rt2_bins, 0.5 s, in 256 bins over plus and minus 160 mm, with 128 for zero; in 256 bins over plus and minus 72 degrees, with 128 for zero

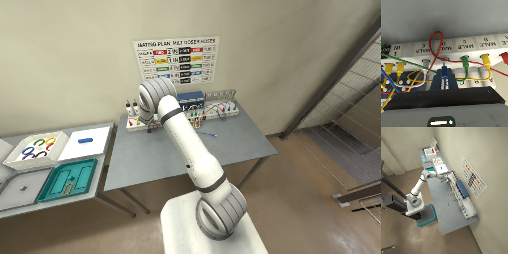R 758 201 91, 73 -6 -68, 8 100 1, 13. Base. Head -17 47. Camera 0 127 747, 65 -20 -73, -29 -96 0

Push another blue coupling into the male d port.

0 130 127 122 128 128 128 254 128 128 128 128 128
